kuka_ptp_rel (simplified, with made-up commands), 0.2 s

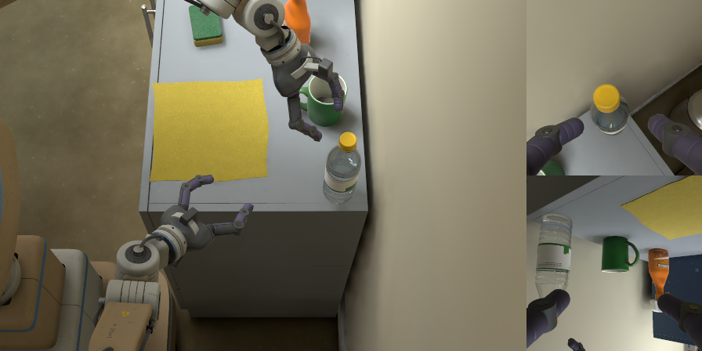R joints 85 5 -126 94 11 -35 9, 457 114 161, 54 72 -42, -79 61 2, 72, tips 0 -45 146, 0 44 147. L joints 113 24 -127 67 -34 19 -156, 632 211 262, 49 -32 -81, -55 -84 0, 52, tips 0 36 146, 0 -33 146. Torso joints 561. Camera 537 -410 1321, -1 44 -90, 100 0 -1

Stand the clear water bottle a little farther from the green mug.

R: PTP_REL {A1 -0.56, A2 -0.55, A3 -0.03, A4 -0.82, A5 0.53, A6 -0.14, A7 -0.83}
R: GRIP(72.3)
L: GRIP(59.7)
